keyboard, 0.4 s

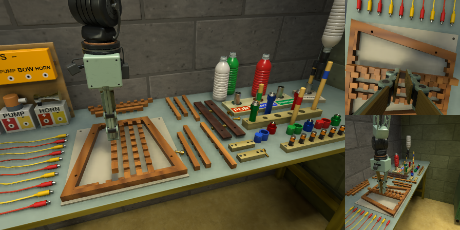R -188 351 515, -5 100 0, -27 -1 96, 14. Base. Camera 429, -1 50 87, 100 2 0

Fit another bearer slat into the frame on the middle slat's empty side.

> a4 f14 s5 x14
